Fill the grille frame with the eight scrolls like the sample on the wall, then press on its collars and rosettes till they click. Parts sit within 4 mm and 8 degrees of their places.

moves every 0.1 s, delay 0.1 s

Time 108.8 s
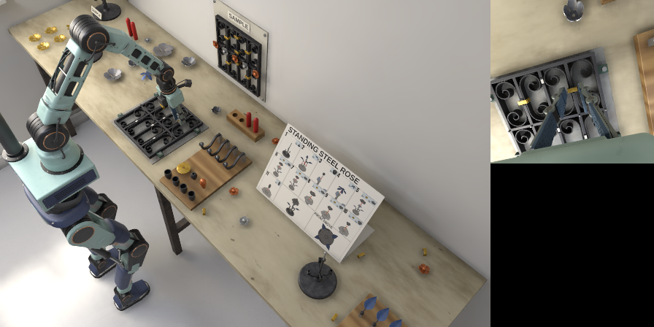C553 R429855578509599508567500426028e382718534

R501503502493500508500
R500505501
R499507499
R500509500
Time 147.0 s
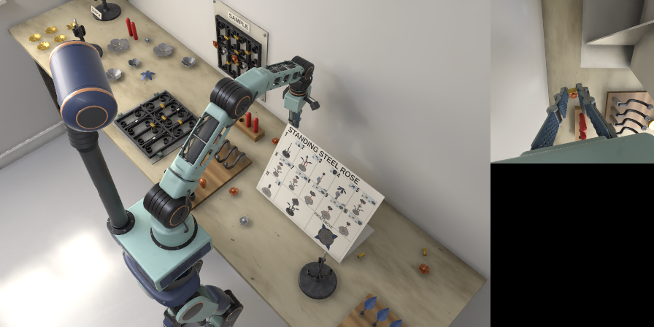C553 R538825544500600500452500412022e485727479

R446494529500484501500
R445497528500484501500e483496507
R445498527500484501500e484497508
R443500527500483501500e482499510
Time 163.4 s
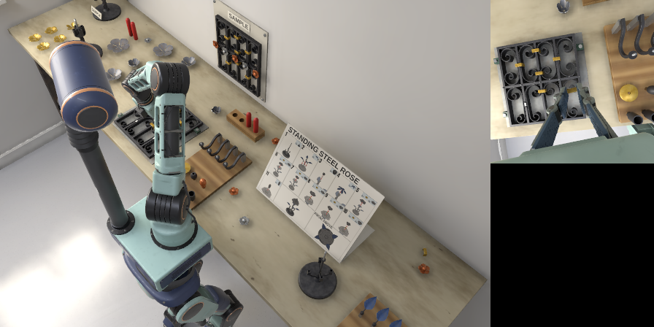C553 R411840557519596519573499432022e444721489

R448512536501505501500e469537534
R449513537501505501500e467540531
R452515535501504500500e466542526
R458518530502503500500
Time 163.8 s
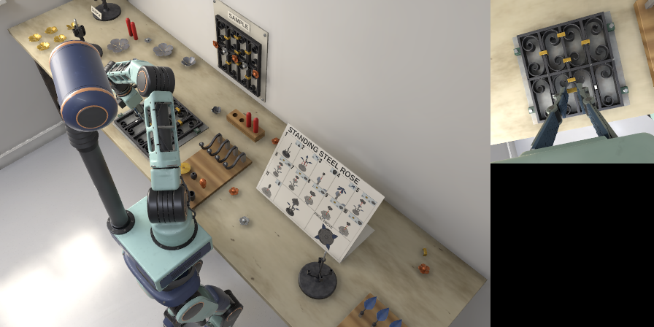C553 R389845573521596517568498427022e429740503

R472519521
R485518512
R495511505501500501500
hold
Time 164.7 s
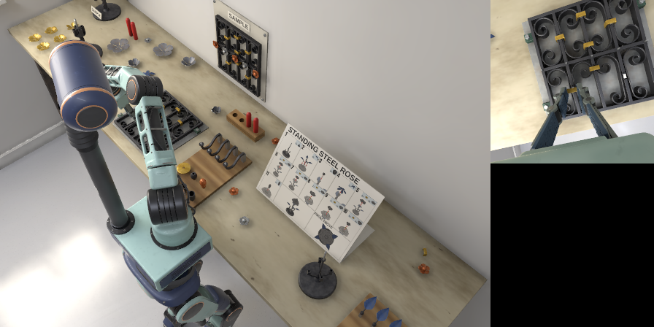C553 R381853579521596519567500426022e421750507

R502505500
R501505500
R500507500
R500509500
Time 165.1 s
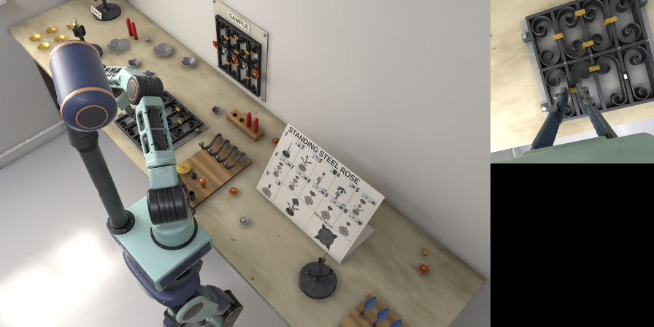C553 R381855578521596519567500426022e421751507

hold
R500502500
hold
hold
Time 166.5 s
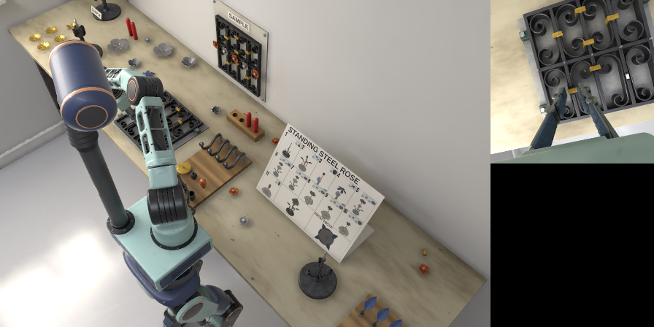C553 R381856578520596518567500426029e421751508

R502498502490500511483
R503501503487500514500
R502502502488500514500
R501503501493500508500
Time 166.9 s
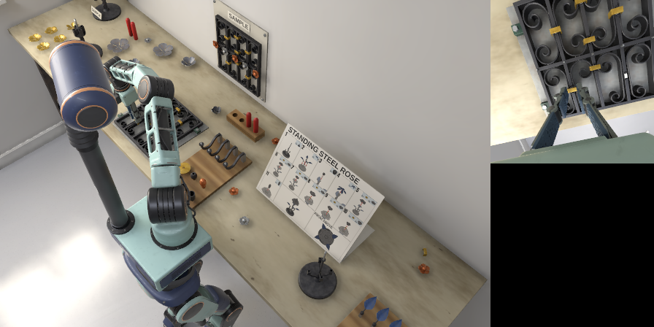C553 R382855579502600502567500426012e431756512

R500505500497500503500
R498509499
R500511500
R500516500
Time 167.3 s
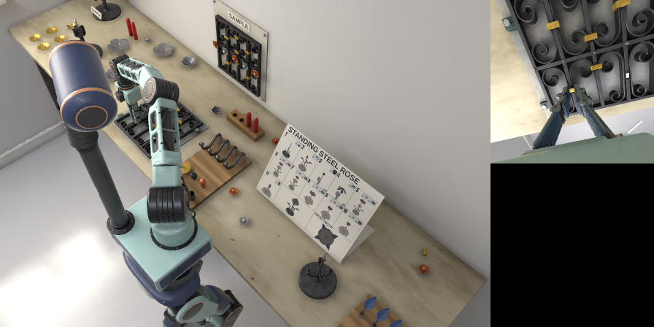C553 R382856579499600500567501426012e432758513

R500520500
R500520500
hold
hold
R502501499500500500505e507496499
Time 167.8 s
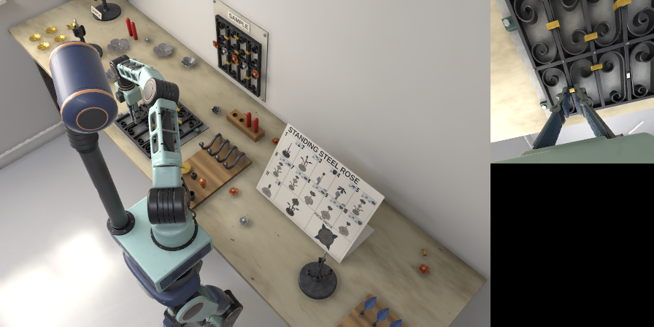C553 R382857579499600500567501426013e431759513

R506482496500501500520e512483495
R519468486501502500500e522465488
R532464476502503499500e531453481
R541472469501505499500e536452475
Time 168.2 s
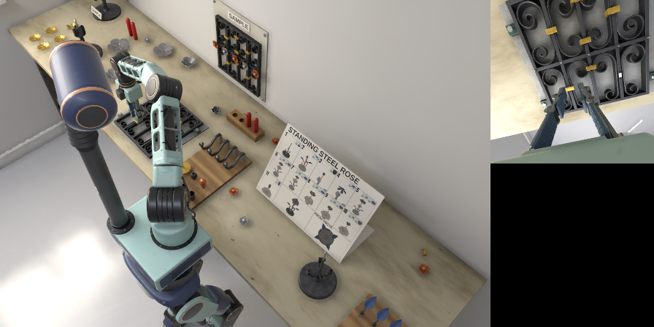C553 R388848575500600501566501424033e441746508

R545479466500505499500e534455472
R548483464500505498500e532459468
R548485464500506498500e528463466
R548488464500506498500e525467465
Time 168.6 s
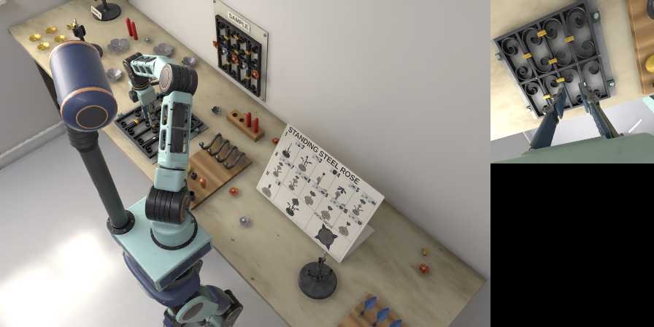C553 R407839560502600504560502420033e454727494

R548489464500506498500
R550490463500505498500
R549491463500505498500
R548492464500506498500
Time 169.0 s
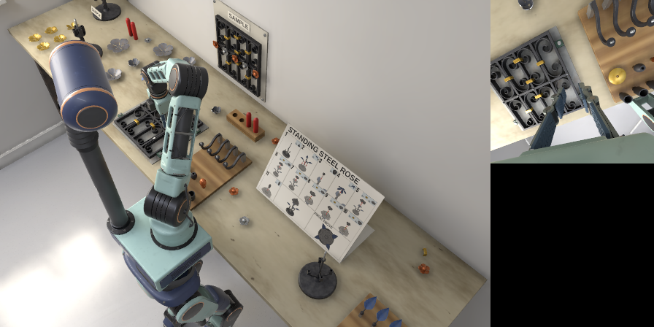C553 R428835545504600505553502415033e462714476

R548493463500506498500
R549494463499505498500e506482460
R549495463499505498500e503485462
R550496463500506498500
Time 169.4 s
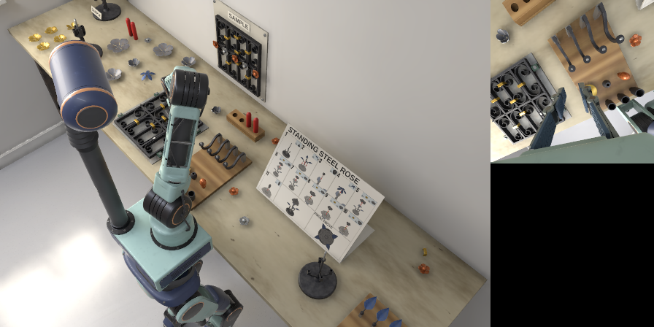C553 R446832530507600505547502412033e463707462

R549497463500506498500
R549498464500506498500
R549500464500505498500
R548502463500505498500
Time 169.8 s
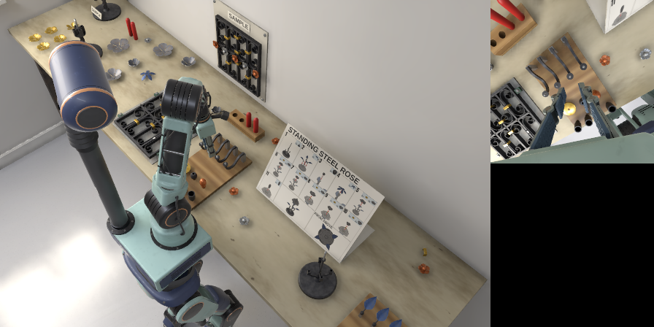C553 R470831513510599505538501407033e459700444

R546504465500505497500
R535508474500504498500
R523510482499503499500
R511507491499502499500
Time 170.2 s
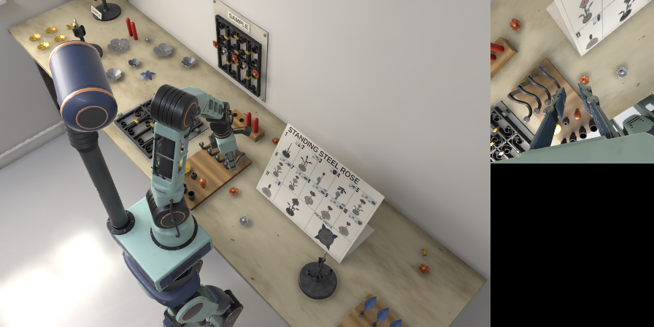C553 R488833499512599505532501405033e459700440

hold
R500500500
hold
hold
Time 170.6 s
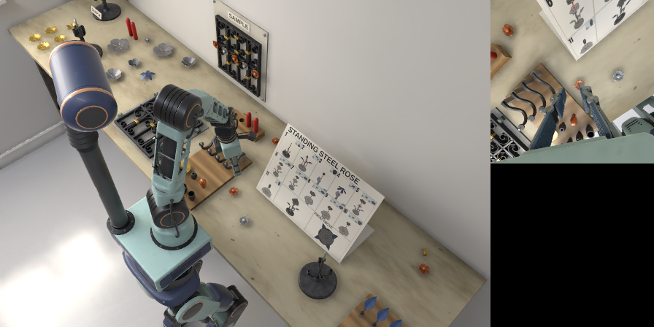C553 R489835498513599505531501405033e459700440

hold
B500499500
B500494500
B499488500
B499481499
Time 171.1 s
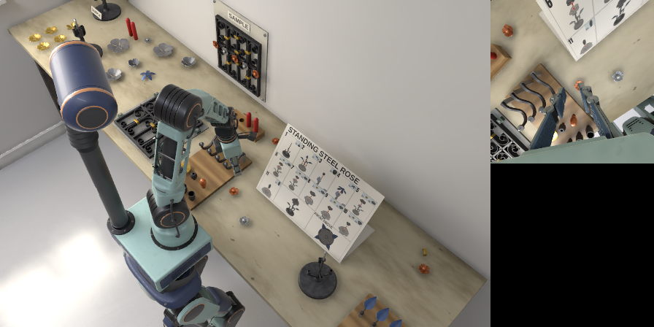C553 R490835497513599504531500405033e460700440

B499476499
B498471499
B498468499
B498466499
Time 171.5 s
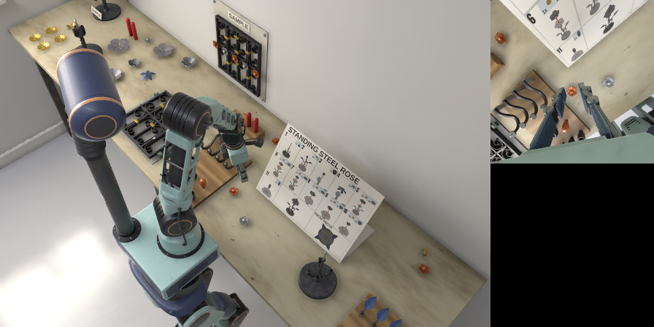C553 R497835490513599504530500405033e466700432

B498465499
B498466499
B498468499
B498470499
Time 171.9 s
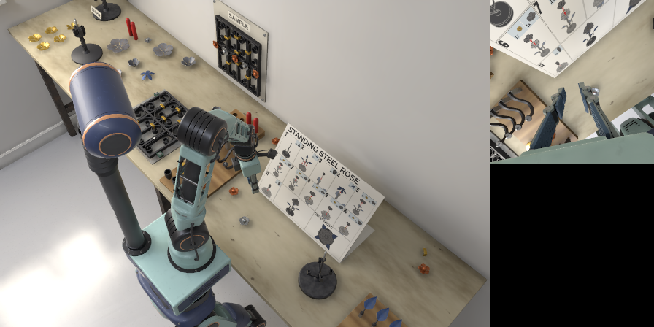C553 R507834476513599505530500405033e478700417

B499474499
B499480500
B499486500
B500493500
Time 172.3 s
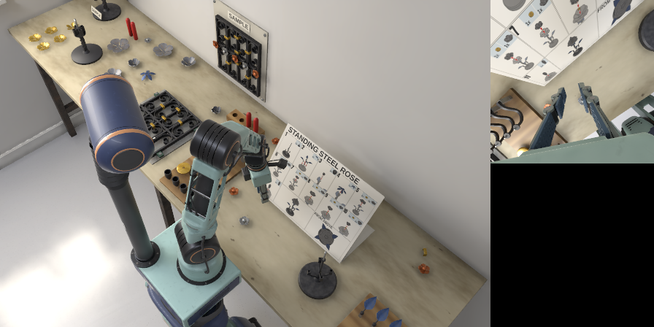C553 R514835468513599505530501405033e484700410

hold
hold
hold
hold
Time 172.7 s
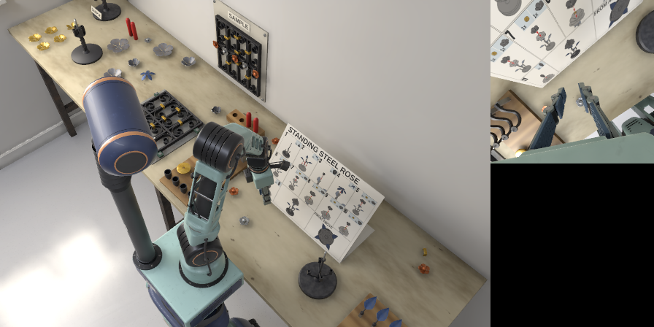C553 R515834468513599504530500405033e484700410

hold
R508498494
R518496486
R531494477500501500500
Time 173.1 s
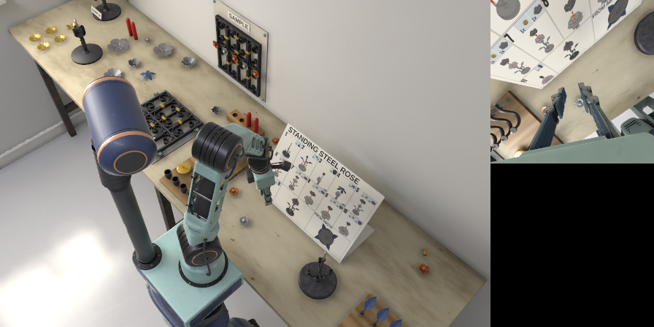C553 R517834466513599504530500405033e484700410

R541493470
R547491466500502499500
R549491464500503499500
R549491464500503498500
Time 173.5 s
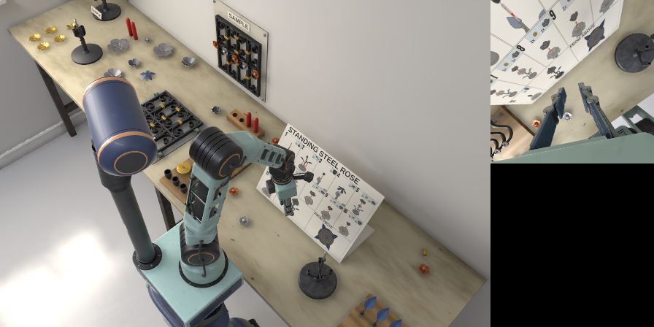C553 R535831453513599505528501404033e483699405

R550491464500504498500
R551490464500504498500
R550490465500505498500
R550491465500505497500
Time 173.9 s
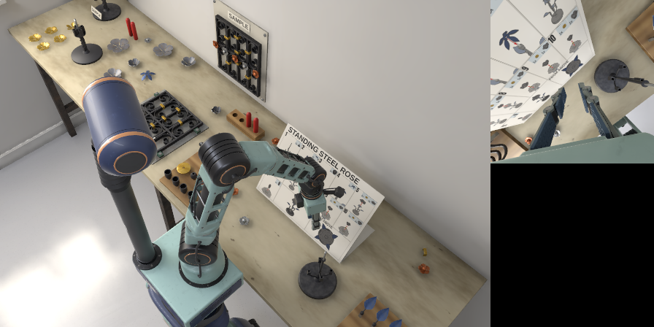C553 R557826437515599505522501403033e488700401

R551491466499506497500
R552493467499506497500e526508487
R554495470500506497500
R556500475500506497500
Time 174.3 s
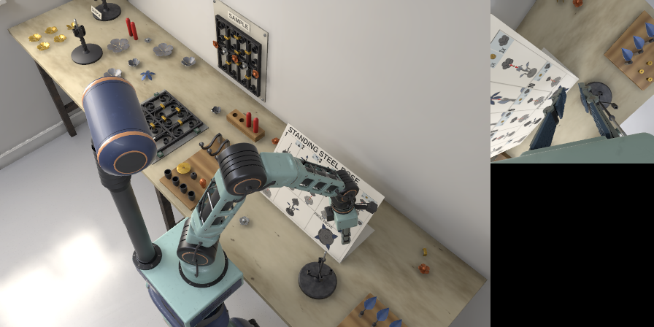C553 R582823420519598503513501401033e501704395

R558504483500507497500
R560510491499507497500
R560514498500506497500
R559519504500506496500
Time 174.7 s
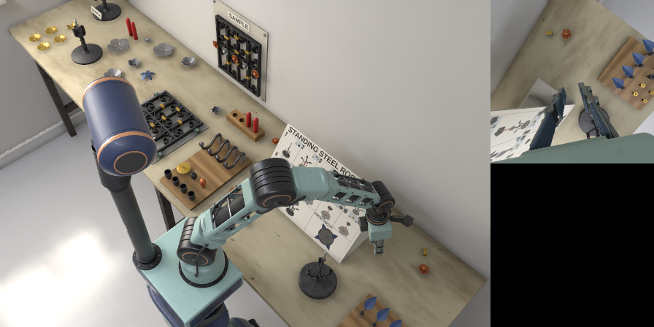C553 R607826415521598501503500400033e519714393

R559521507500506496500
R556523511499505497500
R556525515499505497500
R554528521500505497500
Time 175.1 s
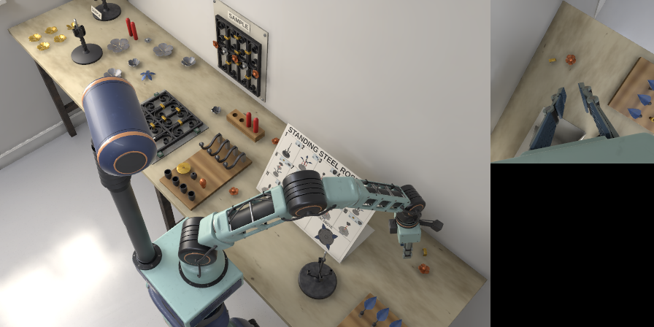C553 R629835417524597499496500400033e534726397

R548529523500504497500
R540531523500503497500
R531533522
R519529516
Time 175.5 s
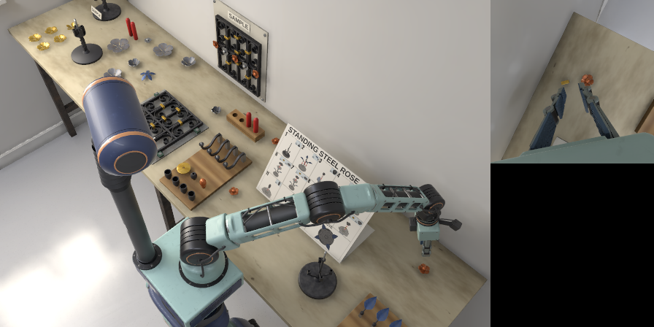C553 R649847426526597497490499400033e549750405

R508522509
R502511504
R500503502
hold
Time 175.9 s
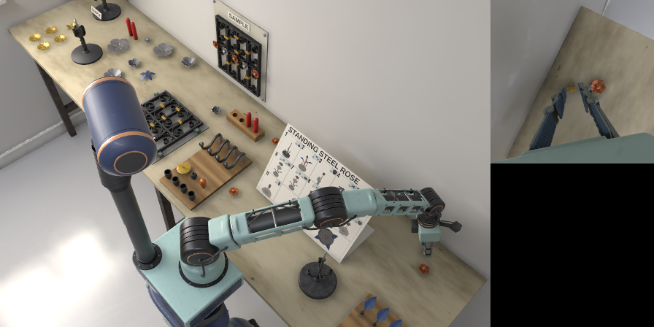C553 R652855429527596497490500400033e553761409

hold
hold
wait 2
R501505501500501500500
R501509502500502500500
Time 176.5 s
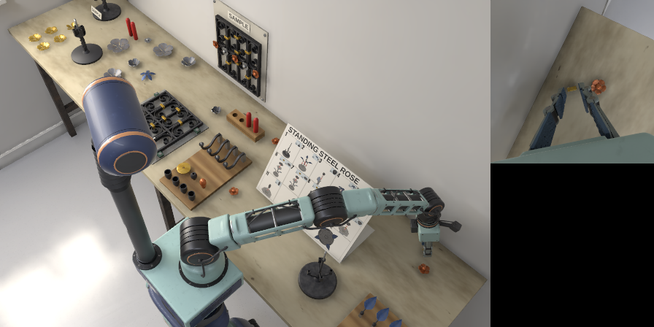C553 R652856429527596497490500401033e553762409

R501510502
R501507501
R500505500
R500504500
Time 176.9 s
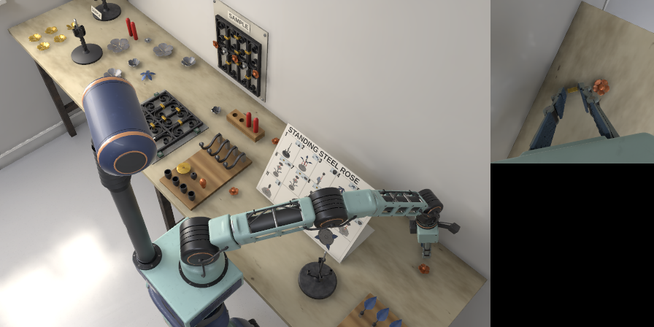C553 R653859429527596497488500401033e553764410

R500502500
hold
R500500500500500499467
hold
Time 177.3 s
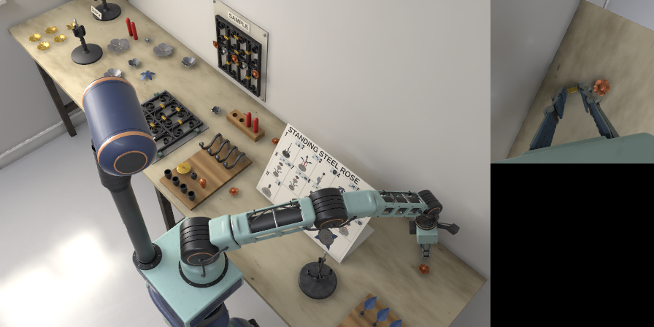C553 R653860430528596497488500401032e553764410

R500500500500500500500
hold
hold
hold
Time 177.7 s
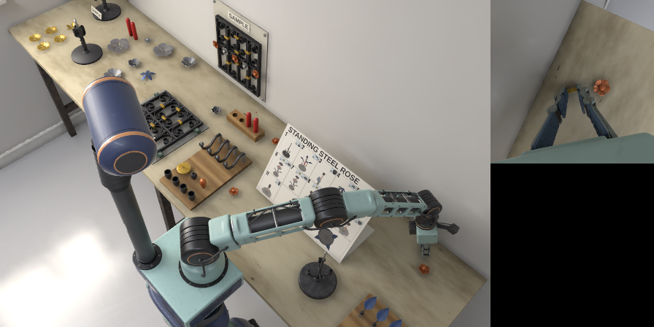C553 R653860430528596497488500401022e553764410

hold
hold
R498489499e498492495
R495476496
R485463488500499500500
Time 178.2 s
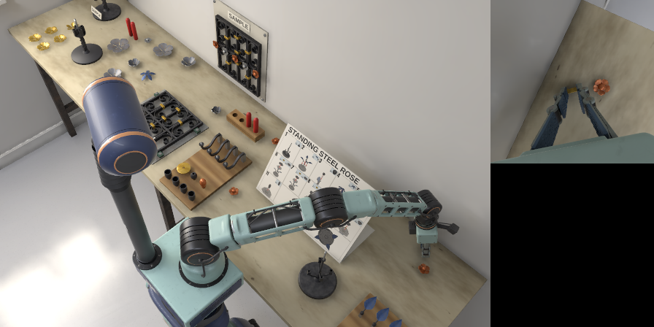C553 R652857429528596497489500401022e552760408

R472459482500498500500
R460459477500498500500
R452463477500497501500
R447469479500496502500
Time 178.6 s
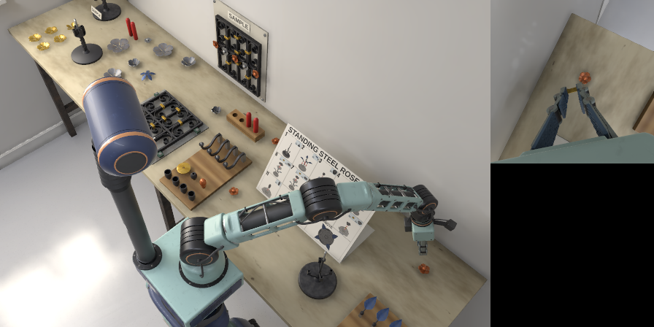C553 R641842422529596497491500400022e544740402

R443473483500496502500
R441476490500496502500
R439479497500495501500e454462491
R438484503499495501500e453467495
